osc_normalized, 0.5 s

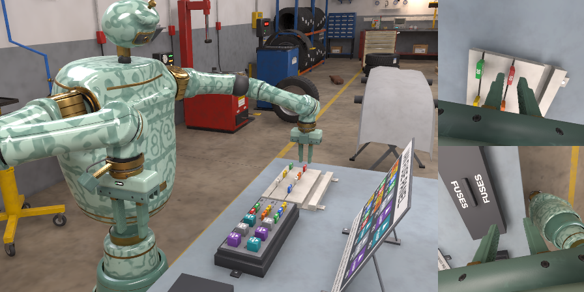R 355 -383 222, -1 0 -100, -100 -7 1, 40. L 469 511 68, 0 0 -100, 100 1 0, 22. Base. Camera 819 -911 618, -43 84 -32, 90 45 -3

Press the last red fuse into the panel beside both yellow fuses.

[0.000, 0.000, 0.000, 0.000, 0.000, 0.000, 0.28, 0.003, -0.008, -0.079, 0.000, 0.000, 0.000, 0.59, 0.000, 0.000, 0.000]
